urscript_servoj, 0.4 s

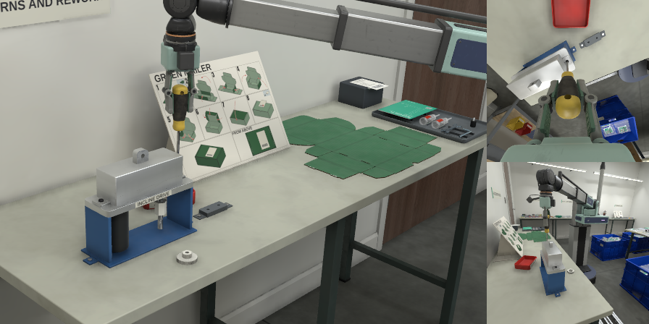R joints 48 97 191 201 0 -97 -113, 614 -629 1073, 0 0 -100, -91 42 0, 31. Torso joints 704. Camera 1678 520 1581, -69 -62 -38, -68 73 5
servoj([0.8400, 1.6961, 0.191, 0.201, 0.0020, -1.6947, -1.9748])
rq_move(173)
set_torso([0.704])

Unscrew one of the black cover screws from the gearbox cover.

servoj([0.8398, 1.7028, 0.192, 0.201, 0.0013, -1.7025, -2.0473])
rq_move(182)
